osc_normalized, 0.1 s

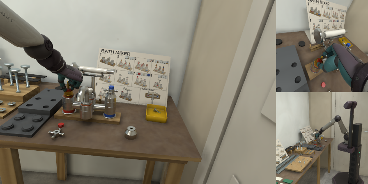R 587 157 131, 21 29 -93, 85 -52 3, 7, tips 17 30 124, 16 59 125, 6 45 63, -10 43 56, -22 42 51. Base. Camera 35 -284 407, 90 23 -36, 29 -95 12

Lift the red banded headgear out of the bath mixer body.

[0.002, 0.003, 0.000, 0.002, -0.002, 0.100, 1.00, 0.000, 0.000, 0.000, 0.000, 0.000, 0.000, 0.000, 0.000, 0.000, 0.000, 0.000, 0.000, 0.000, 0.000, 0.000, 0.000, 0.000, 0.000]
